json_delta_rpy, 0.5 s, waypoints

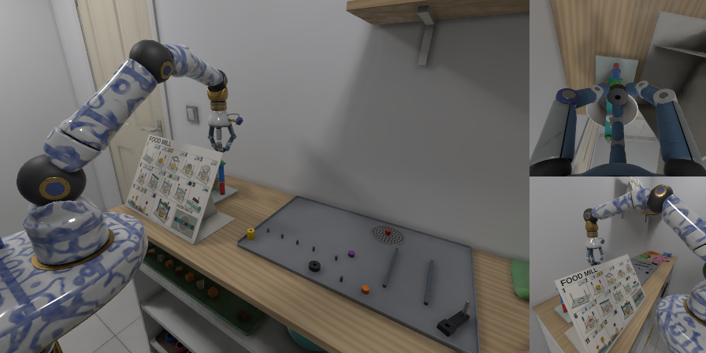R 612 50 221, 1 -1 -100, -92 40 -1, 26, tips 0 -22 146, 18 10 146, -17 10 146. Base. Camera -93 -647 504, 76 53 -38, 57 -82 0

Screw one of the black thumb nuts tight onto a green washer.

{"arm": {"position": {"x": 3.9, "y": 16.4, "z": -14.0}, "rotation": {"roll": 0.3, "pitch": -0.1, "yaw": 4.6}, "grip": 0.08, "thumb": {"thumb_x": 0.0, "thumb_y": 11.6, "thumb_z": -4.9}, "index": {"index_x": -15.1, "index_y": -8.0, "index_z": -7.6}, "middle": {"middle_x": 14.5, "middle_y": -8.2, "middle_z": -7.8}}, "base": {"forward": 0.0, "left": -0.1, "turn_left": 0.0}}
